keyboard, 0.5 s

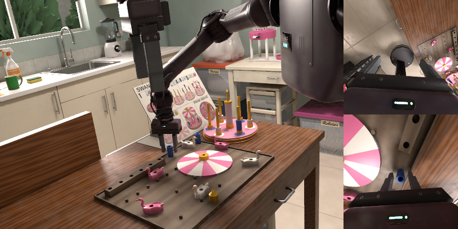R -78 545 1231, 0 100 0, -96 0 29, 40. L -52 108 541, 0 100 0, -26 0 96, 110. Base. Camera 586, -4 31 95, 99 13 0

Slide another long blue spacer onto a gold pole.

R> x40
